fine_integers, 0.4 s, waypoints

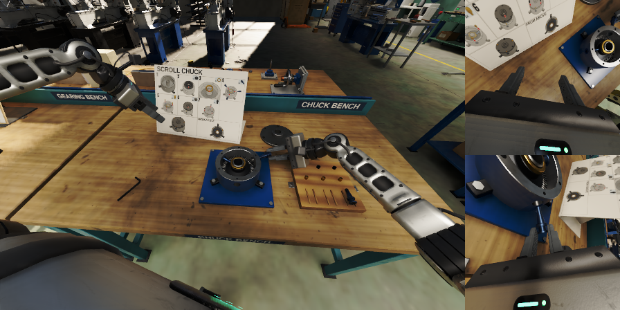R 547 15 65, 12 82 -56, 46 45 76, 21. L 468 415 208, 40 -30 -86, -61 -80 0, 70. Base. Head 19 47. Camera 116 26 494, 65 22 -73, 32 -95 0
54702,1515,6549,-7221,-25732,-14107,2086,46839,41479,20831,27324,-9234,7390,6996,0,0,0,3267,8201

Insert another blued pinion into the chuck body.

54360,1866,6680,-7293,-25860,-14149,0,46834,41473,20833,27324,-9235,7389,6997,-18,0,-3,3264,8180
